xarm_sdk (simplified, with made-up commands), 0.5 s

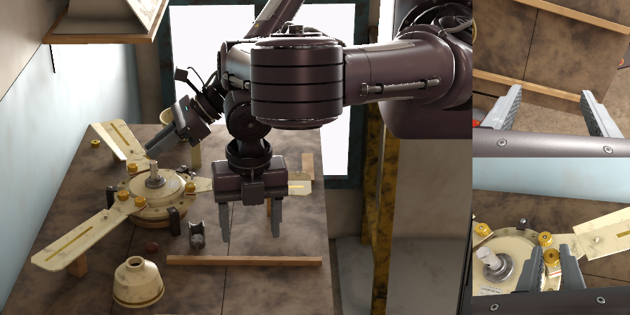R 555 -164 99, 79 21 -58, 26 -97 0, 18. L 346 169 143, 0 -1 -100, -98 -18 0, 67. Base. Camera 290 1168 861, 6 -86 -50, -100 -6 -3
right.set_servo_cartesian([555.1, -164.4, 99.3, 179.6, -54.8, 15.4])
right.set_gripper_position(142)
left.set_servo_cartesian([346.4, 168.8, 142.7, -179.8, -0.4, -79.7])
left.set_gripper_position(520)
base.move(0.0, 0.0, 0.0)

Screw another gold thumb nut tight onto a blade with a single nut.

right.set_servo_cartesian([555.9, -166.9, 98.7, 179.6, -54.8, 15.4])
right.set_gripper_position(82)
left.set_servo_cartesian([346.2, 168.8, 142.7, -179.8, -0.3, -79.7])
base.move(-0.2, 0.0, 0.0)
